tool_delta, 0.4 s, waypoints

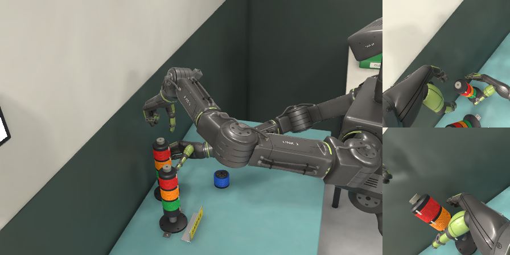R -136 857 1162, -78 20 -60, -61 0 79, 96, tips 15 -13 123, 21 104 125, 4 107 125, -12 107 121, -28 103 103. L -136 684 1120, -1 100 0, 78 0 -63, 60, tips 15 -9 124, 24 -84 125, 6 -84 125, -10 -40 66, -21 -39 59. Base. Camera 1798, -3 53 85, 100 6 0

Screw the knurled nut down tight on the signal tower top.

R503501444500499499500t500500500i500502500m500500500r500500500l500501500 L494517489500500487501t500500500i500500500m500500500r500500500l500501499 B500500500
